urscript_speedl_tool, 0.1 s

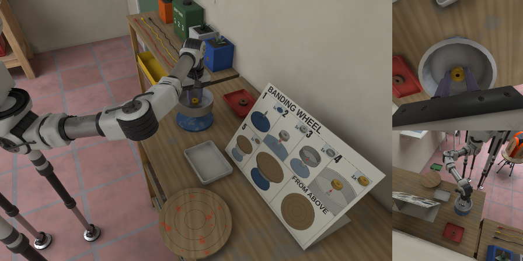R -8 662 835, 0 100 -1, -94 -1 -34, 30. Base. Camera 766, 0 71 71, 100 0 0

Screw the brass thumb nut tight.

speedl(in_tool([0.000, 0.000, 0.000, -0.01, 0.04, 2.09]), a=5)
rq_move(255)
set_base([0.000, 0.000, 0.00])
